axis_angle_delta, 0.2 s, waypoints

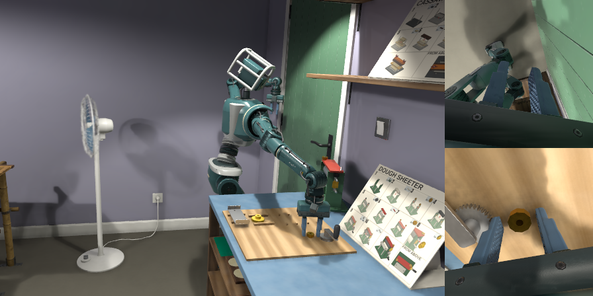R 82 -813 27, 1 0 -100, -97 23 0, 42. L 329 357 319, 0 0 -100, 86 -52 -1, 27. Base. Camera -511 -1954 630, 20 95 -23, 98 -20 4

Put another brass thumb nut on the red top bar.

right position: 0.0 0.0 -0.1
left position: 0.0 0.0 0.0
base: 0.0 0.0 0.0
